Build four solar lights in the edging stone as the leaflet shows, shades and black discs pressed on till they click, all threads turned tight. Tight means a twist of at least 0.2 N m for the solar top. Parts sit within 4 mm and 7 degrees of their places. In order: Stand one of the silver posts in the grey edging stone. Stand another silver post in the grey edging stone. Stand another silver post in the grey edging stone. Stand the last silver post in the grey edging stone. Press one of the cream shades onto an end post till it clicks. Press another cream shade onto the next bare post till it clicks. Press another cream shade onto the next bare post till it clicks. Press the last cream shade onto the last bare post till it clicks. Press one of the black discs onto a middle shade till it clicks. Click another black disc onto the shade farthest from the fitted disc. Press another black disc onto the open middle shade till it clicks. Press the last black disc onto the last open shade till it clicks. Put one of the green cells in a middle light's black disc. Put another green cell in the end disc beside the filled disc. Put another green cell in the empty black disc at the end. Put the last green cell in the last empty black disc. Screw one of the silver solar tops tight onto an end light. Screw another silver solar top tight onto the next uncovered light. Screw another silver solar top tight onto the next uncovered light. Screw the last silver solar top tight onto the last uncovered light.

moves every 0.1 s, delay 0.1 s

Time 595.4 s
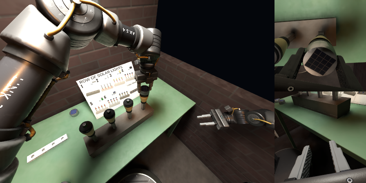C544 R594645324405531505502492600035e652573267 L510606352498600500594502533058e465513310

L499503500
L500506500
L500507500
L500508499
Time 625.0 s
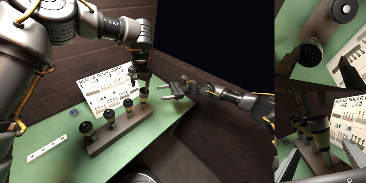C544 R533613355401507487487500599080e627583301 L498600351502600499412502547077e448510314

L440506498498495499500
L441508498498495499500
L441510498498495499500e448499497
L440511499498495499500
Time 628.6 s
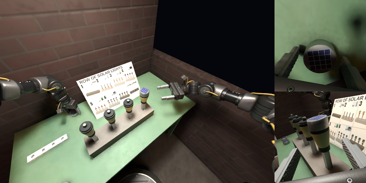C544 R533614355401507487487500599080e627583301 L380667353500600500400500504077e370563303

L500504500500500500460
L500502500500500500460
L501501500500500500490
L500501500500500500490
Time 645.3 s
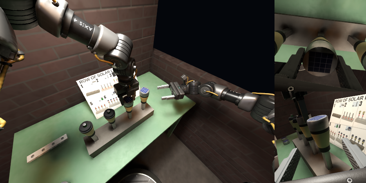C544 R533613355401507487487500599080e628583301 L487610335500600500585500553058e441503310

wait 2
L500501500500499500515
hold
L500501500500500500500
hold
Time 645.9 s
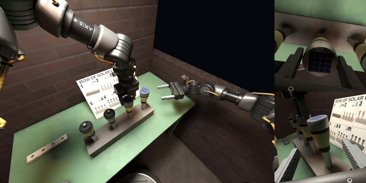C544 R533613355401507487487500599080e628583301 L487610335500600500584500554073e441503310

hold
hold
R504496497 L500492500
R509490493 L498483498500499500500
R516480487501500500500 L490476493498495498500
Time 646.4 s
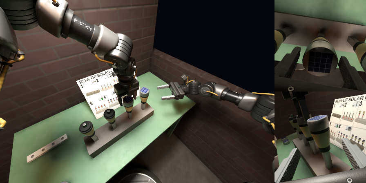C544 R535611353401507487487500599080e629581299 L487607334500600500584500554073e441501308

R521474482502500500500 L479475485495491497500
R523470480502500499500 L467482478492488496500
R521471480502500499500 L459491473491486496500e444499493
R518476484 L456498470490485496500e437508495
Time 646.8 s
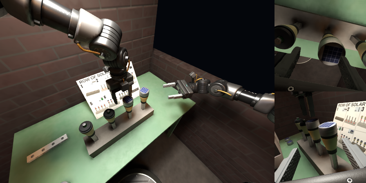C544 R542602347401508488488498599080e639575291 L478599329504600493577501564073e423497305

R512484489501500500500 L456499469490485497500
R506492495 L458500469490485498500
L461501471491485499500e448511486
R501501500 L469501475492488499500e455515489
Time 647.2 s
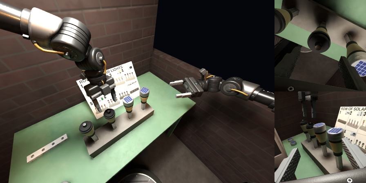C544 R547596343401509488488497599080e642572287 L459598315512597481560508579073e400501301

L478500481494492499500e468513492
R500501500 L489500490497496500500
hold
hold
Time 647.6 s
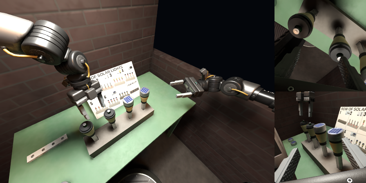C544 R547596343401509488488497599080e643572287 L453598310514596477554512583073e392504299

hold
hold
B496500503
B485500512
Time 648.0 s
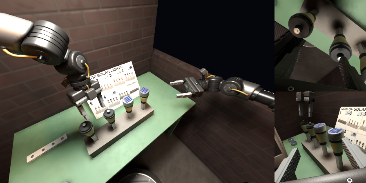C544 R547596343401509488488497599080e642572287 L453598310514596477554512583073e391504298

B469499524
L498499495 B455499533
R497498494 B445499538
B442498542
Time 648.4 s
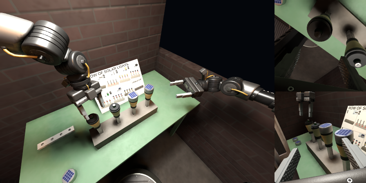C544 R547596343401509488488497599080e642572287 L453598310514596477554512583073e392504298

B443498543
R501502502 B452499537
B465500525
B482500515
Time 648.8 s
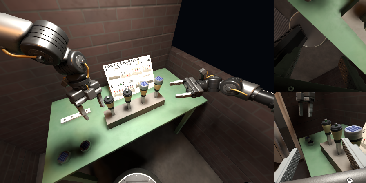C544 R547595344401509488488497599080e642573288 L453598310514596477554512583073e392504300

R502503503 L502502504
hold
L501503503
hold
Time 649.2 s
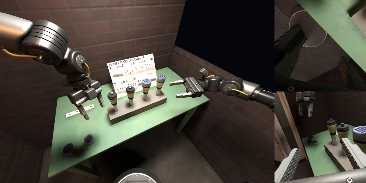C544 R547596343401509488488497599080e642572286 L453598310514596477554512583073e391504298

hold
hold
hold
hold
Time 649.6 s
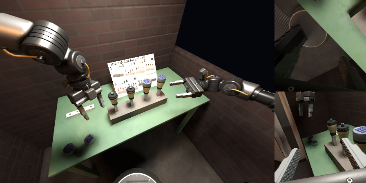C544 R547596343401509488488497599080e642572287 L453598310514596477554512583073e392504299

hold
R500500499
hold
R500501500 L496506499500498500500
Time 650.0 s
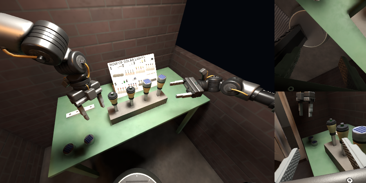C544 R547596343401509488488497599080e642572287 L453598310514596477554512583073e392504299

L490514498501494501504
L480525494501489501500
L471533492502485502500e467530498
L464540489503482502500e459540495
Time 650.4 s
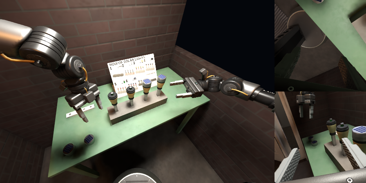C544 R547596343401508488488497599080e642572287 L446606308515597480543512590077e384511298

L461542489503481503500e458545492
L461543489503481504500e463541489
L462541489502482505500e466543488
L462540487502482505500e468540484
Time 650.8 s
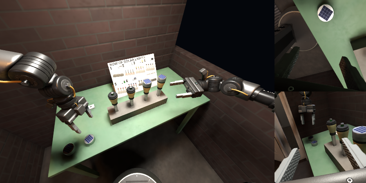C544 R547596343401509488488497599080e642572287 L433621305515598487521510597077e369528295

L461540487503482505500e468542479
L459540486503483506500e472540477
L459539485503484507500e475535476
L459536483503484507500e479527474
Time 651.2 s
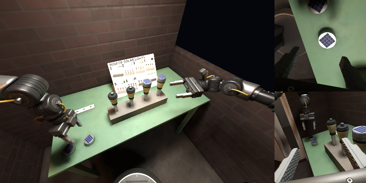C544 R547596343401509488488497599080e642572287 L415638299509599494493507600077e357544286

L459534481504485507500e479528469
L466527482504488507500e482527472
L478520485503492506500e490518484
L490512490502495504500
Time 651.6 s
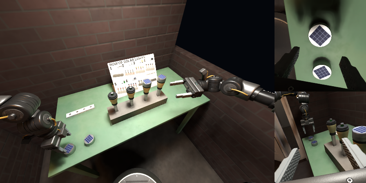C544 R547596343401509488488497599080e642572287 L403649293502600499477501597077e350554276

L497505496
hold
hold
hold
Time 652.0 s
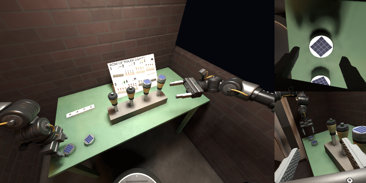C544 R547597343401509488488497599080e642573287 L401651291500600500474500597077e349555275

L500510501
L500519501
L499526501
L499528501e499522499
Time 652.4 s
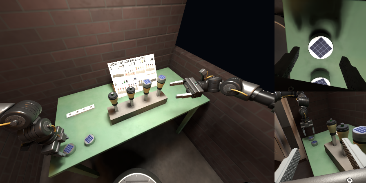C544 R547596343401509488488497599080e642573287 L401656291499600500474500597077e350559276

L499526500e500520499
L500522499
L500517500
L501513500500500500460
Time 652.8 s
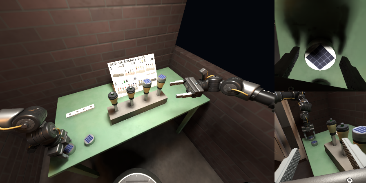C544 R547596343401509488488497599080e642572287 L401665291499600500474500597077e350565277

L500508500500500499460
L500504500500500499460
L500502500500500500460
L500501500500500500460
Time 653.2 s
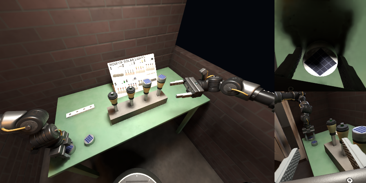C544 R547596343401509488488497599080e642572287 L401667291500600500474500597058e350566277

L500501500500500500490
L500501500500500500490
L500501500500500500490
hold
hold
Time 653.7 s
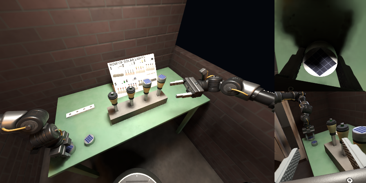C544 R547596343401509488488497599080e642572287 L401667291500600500474500597057e350566277

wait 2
L501491500500499500500
L502480502500497499500
L508467510500491498500
L514459517499485497500
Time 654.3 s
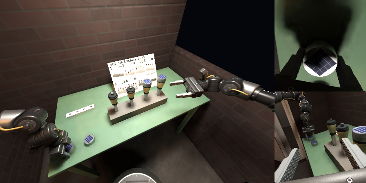C544 R547596343401509488488497599080e642572287 L402660293502600500469500595057e350562276

L520456523499482497500
L523456526499482497500e513468521
L525458528499482498500e515469524
L526458529499482498500e518468524
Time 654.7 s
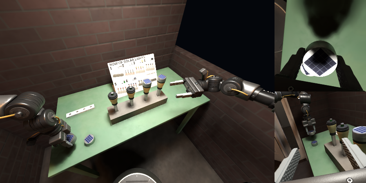C544 R547596343401509488488497599080e642572287 L411642302506600500446503584057e354551283

L528461528498482497500
L530462529498482497500
L531464529498482498500
L533463531499482498500
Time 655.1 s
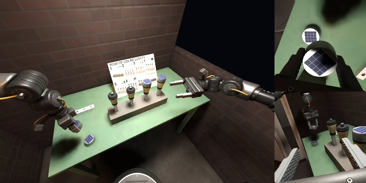C544 R547596343401509488488497599080e642572287 L422626314509600499427507568057e362540292

L534465530499482499500e530464521
L535467530498482499500e535464521
L536469530498483499500e537467520
L538471531499483499500e537476520
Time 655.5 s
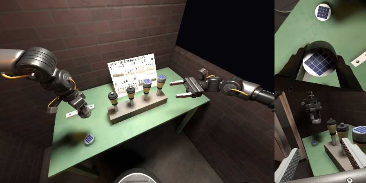C544 R547596343401509488488497599080e642572287 L436612326510599499413509548057e375527301

L539472531499483500500
L540474531498483501500
L542477530498483501500e548479519
L543481529499484501500e552477515
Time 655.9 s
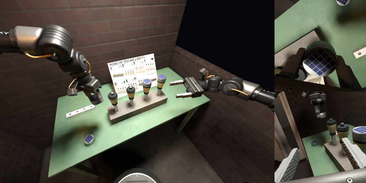C544 R547596343401509488488497599080e642572287 L450603337510600499405510529057e393519309

L545483530500484502500e555480514
L546486529499485502500
L547490528499485503500
L548496527499485503500e566493510
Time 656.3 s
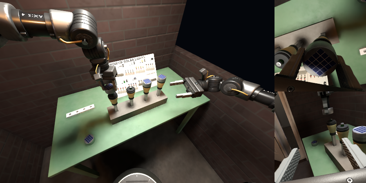C544 R547596343401509488488497599080e642572287 L468596348507600499401507507057e416514315

L547504526500486504500e568497507
L545510523501487504500
L533516516501489504500
L519518509501489503500
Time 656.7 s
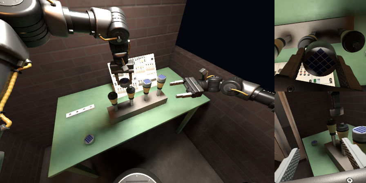C544 R547596343401508488488497599080e642572287 L487598359501600499401501486057e440516318

L506514504500474501500e513509503
L501507501500456500500e503505502
L499501500500444500500e500501501
L500500499500441500500e500499500
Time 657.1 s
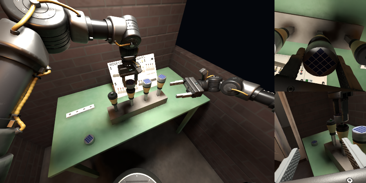C544 R547596343401509488488497599080e642572287 L490601360500600500420500439057e444519319

L500501500500441501500e499500499
L499501500500442501500e500499499
L499501500500442500500e500498499
L499501500500441500500e499499500
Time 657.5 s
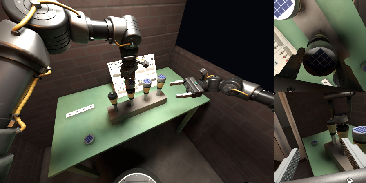C544 R547596343401509488488497599080e642572287 L489601360500600500489500401057e444518319

L500501500500441500500e499500500
L500500500500441500500e500499500
L500501500500442500500e499500500
L500500500500446500500e500498499
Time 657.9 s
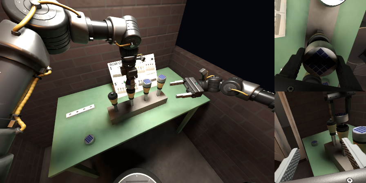C544 R547596343401509488488497599080e642572287 L489601360500600500564500423057e444519319

L500501499500464500500
L500501499500484500500
hold
hold
